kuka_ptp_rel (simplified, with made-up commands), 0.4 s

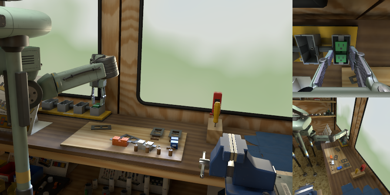R joints 26 103 -96 79 -76 87 34, 805 139 93, -1 1 -100, 30 -95 -1, 44. Torso joints 615. Base. Camera -422 -911 529, 84 49 -24, 52 -86 4

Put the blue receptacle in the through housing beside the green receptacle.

PTP_REL {A1 6.61, A2 1.44, A3 1.56, A4 4.75, A5 0.91, A6 0.54, A7 -2.17}
GRIP(47.5)
